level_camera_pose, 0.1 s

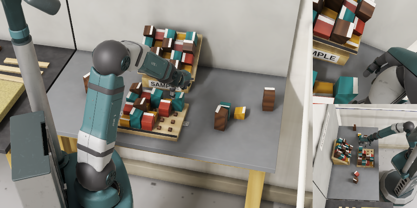R 38 1149 1363, -8 98 16, 67 -7 74, 36, tips 15 12 124, 15 82 125, 6 44 73. Base. Camera 1270, -3 66 75, 100 4 0
R509787591492598516567493574036t500500500i500500500m500500500 B500500500

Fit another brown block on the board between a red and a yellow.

R521788585490595530585492553036t500499500
